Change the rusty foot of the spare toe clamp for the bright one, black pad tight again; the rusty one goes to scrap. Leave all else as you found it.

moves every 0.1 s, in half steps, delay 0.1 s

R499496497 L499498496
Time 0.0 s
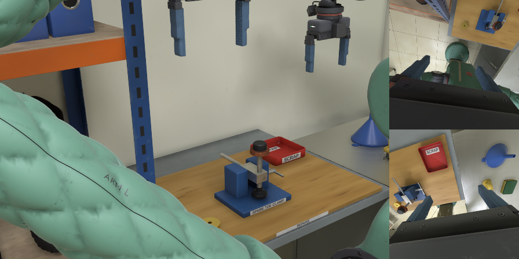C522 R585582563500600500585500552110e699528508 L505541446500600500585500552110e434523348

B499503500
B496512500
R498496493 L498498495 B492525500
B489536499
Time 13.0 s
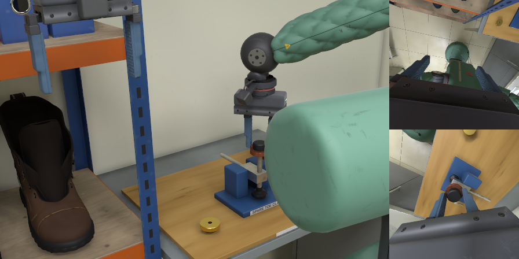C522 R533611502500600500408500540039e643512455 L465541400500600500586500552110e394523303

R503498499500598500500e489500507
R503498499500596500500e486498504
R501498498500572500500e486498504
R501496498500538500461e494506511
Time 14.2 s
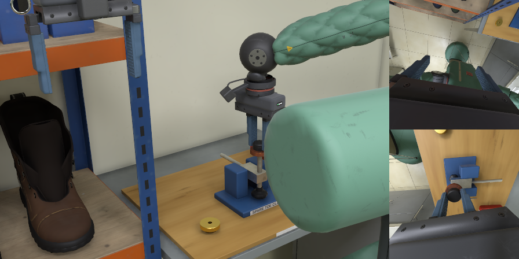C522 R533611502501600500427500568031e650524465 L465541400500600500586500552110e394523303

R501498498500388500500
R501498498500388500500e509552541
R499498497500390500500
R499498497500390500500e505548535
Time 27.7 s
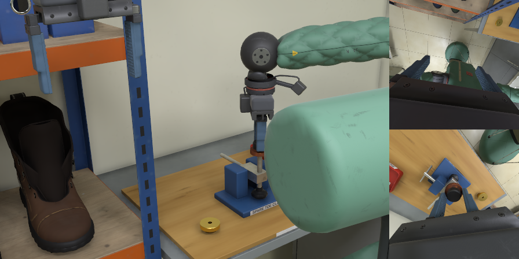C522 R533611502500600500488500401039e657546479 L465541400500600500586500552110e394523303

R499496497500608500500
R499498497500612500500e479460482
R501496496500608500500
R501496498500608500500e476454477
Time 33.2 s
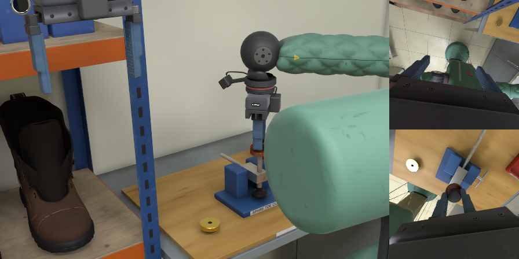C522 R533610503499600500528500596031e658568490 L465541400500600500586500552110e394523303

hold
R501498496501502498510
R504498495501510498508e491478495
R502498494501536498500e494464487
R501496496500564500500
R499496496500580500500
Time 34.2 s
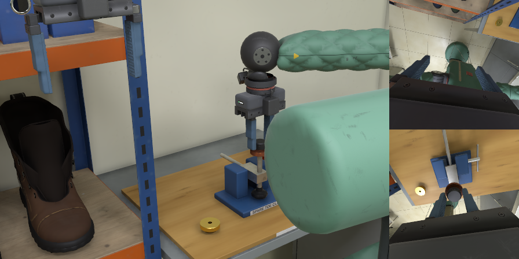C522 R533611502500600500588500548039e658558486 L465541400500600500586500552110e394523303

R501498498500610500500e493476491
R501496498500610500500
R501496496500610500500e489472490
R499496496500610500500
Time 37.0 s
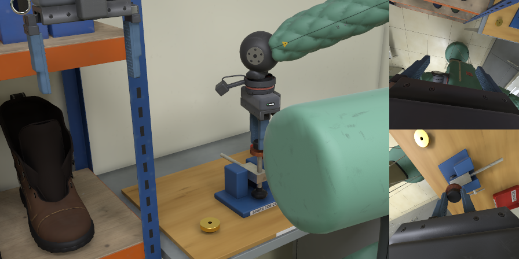C522 R533610502500600500469500595031e641510453 L465541400500600500586500552110e394523303

R503498497500422500500
R503498499500406500500e522556552
R503498499500396500500
R503498499500388500500e520562551
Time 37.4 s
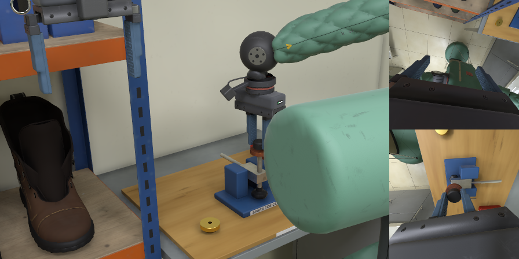C522 R533610502500600500426500567031e648521462 L465541400500600500586500552110e394523303

R502498501502388501500
R500498500500390500500e512556544
R500498500500390500500
R500498500501388503500
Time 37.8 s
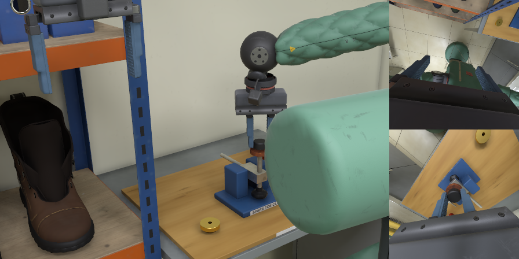C522 R533610502501600500400500493031e653533470 L465541400500600500586500552110e394523303

R498498499501390503500e505546534
R498498499500392500500
R498498499499396502500e498528523
R496498499499396502500
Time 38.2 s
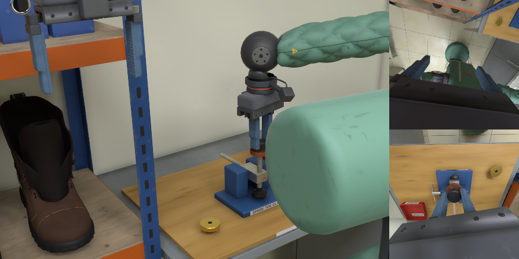C522 R534610502501600500436500423031e656542476 L465541400500600500586500552110e394523303

R496498499499392502500
R496498499499388502500e499540527
R495498496499390502500
R495498496499388502500e498536525
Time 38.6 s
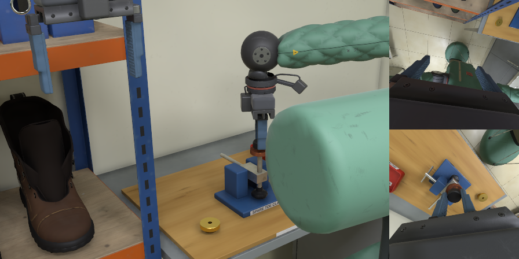C522 R534610503501600500509500400031e657547480 L465541400500600500586500552110e394523303

R496498494499386502500
R496498494497388501500e496536524
R496498492498390499500
R496498492497388501500e493532521
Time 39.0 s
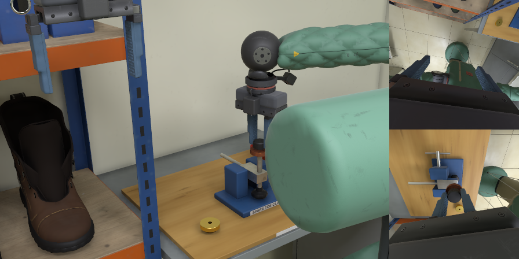C522 R534610503500600500578500438031e658554483 L465541400500600500586500552110e394523303

R496498492498388499500
R499498491498390499500e491528520
R499496491498388499500e493530521
R500496494498388499500e492526518
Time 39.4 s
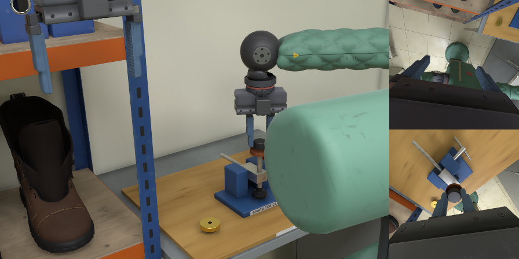C522 R533610503500600500599500514031e658560486 L465541400500600500586500552110e394523303

R501496492498388499500
R501496492500390500500e490522516
R502494494500392500500e490524516
R502496494498426499500
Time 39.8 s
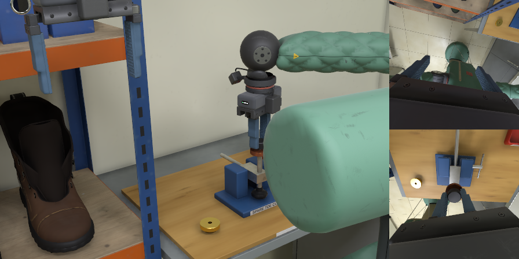C522 R533610503500600501558500582031e658565489 L465541400500600500586500552110e394523303

R502496494499470497500
hold
hold
R506484496500502500500
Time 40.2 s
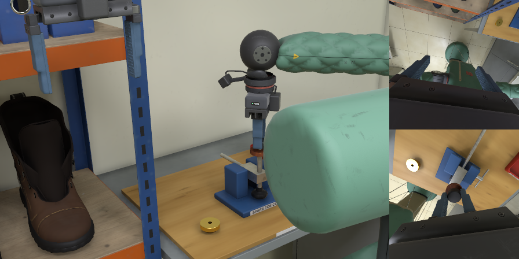C522 R533610503500600500528500596031e658566489 L465541400500600500586500552110e394523303

R513472500500506500500
R535470514500512500500
R560476529500514500500e536520487
R577482540500516500500e551518475
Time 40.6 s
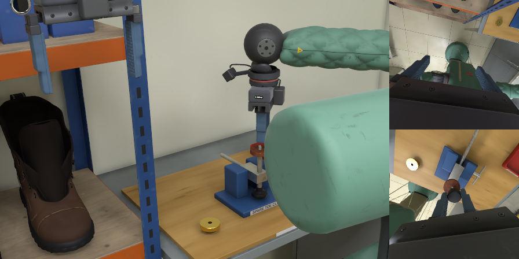C522 R536606504500600500532500595031e661566488 L465541400500600500586500552110e394523303

R586494545500516500500e555514468
R589508544501516498500e557528471
R585524542501516498500
R570550535501516498500
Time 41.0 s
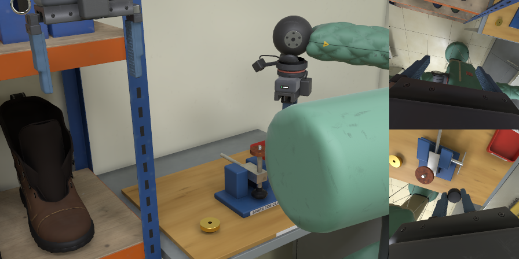C522 R554605513500600500543500590031e674571481 L465541400500600500586500552110e394523303

R552570527500516500500
R535588516500516500500
R520596509501516498500e519546500
R510598501501514498500e507534505
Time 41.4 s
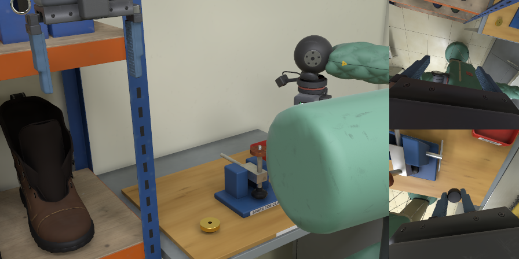C522 R566620520500600499553501584031e684582477 L465541400500600500585500552110e394523303

R503594499502514501500e504516501
R501580498502516501500e499504502
R499566496500516500500
R499546497500512500500
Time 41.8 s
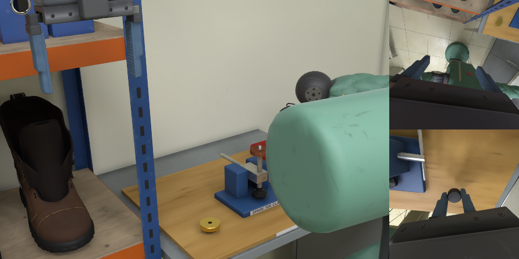C522 R568640521500600500563500578031e686587477 L465541400500600500586500552110e393523303

R499526497500508500500
R499510497500506500500
hold
hold
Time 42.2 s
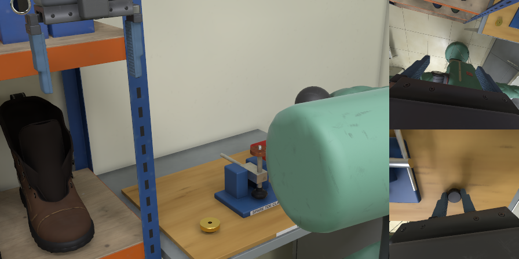C522 R568648521500600499568500573031e686588477 L465541400500600500586500552110e394523303

R499498497502500501533
hold
hold
hold
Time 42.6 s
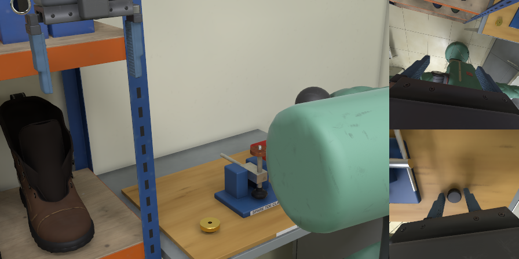C522 R568648521500600500568500573056e686588477 L465541400500600500586500552110e394523303

R501492496
R501480496
R499464497
R499436497
